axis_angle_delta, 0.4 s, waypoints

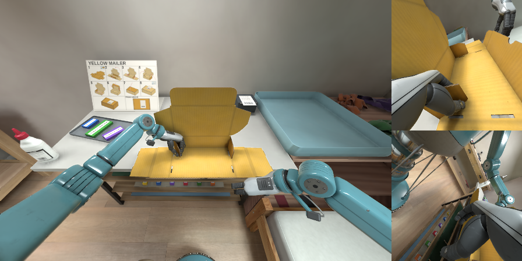R 343 -193 938, 34 -1 -94, 1 100 -1, 67, tips 15 6 124, 21 88 125, 4 88 125. L 532 82 917, -24 -15 -96, -46 89 -2, 0, tips 16 -38 124, 21 -51 126, 5 -52 123. Base. Head 0 42. Camera 130 0 1429, 74 0 -67, 0 -100 0

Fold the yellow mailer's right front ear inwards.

right position: 0.8 -6.6 -1.4; rotation: 0.23 0.90 -0.38 6.3; thumb: 0.0 0.0 0.0; index: 0.0 0.0 0.0; middle: 0.0 0.0 0.0
left position: -0.3 0.2 -1.8; rotation: 0.34 0.94 -0.06 1.7; thumb: 0.0 -1.2 -0.5; index: -0.1 0.9 -0.4; middle: 0.0 0.1 0.1
base: 0.0 0.0 0.0
head: 0.1 0.1
